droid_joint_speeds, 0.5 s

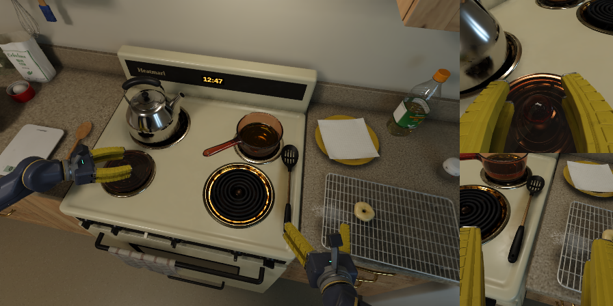R joints 52 29 -44 96 -149 65 -9, 771 -91 141, 68 54 -50, 62 -78 0, 110. L joints -2 63 -1 105 -111 34 -25, 605 496 62, 84 -34 -42, -38 -93 0, 58. Camera 467 -62 816, 42 35 -83, 64 -77 0

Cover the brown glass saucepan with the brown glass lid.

[0.00, 0.00, 0.00, 0.00, 0.00, 0.00, 0.00, 0.00, 0.00, 0.00, 0.00, 0.00, 0.00, 0.00, 0.00, 0.83]
